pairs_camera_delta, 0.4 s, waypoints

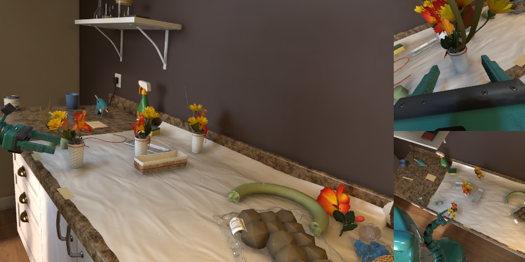R -434 41 910, 92 24 32, 26 27 -93, 88. Camera 380, 9 -96 -25

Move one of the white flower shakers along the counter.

position x=+52 y=+12 z=+20 rotation rx=-0.1 ry=+0.0 rz=+0.0 grip=-7
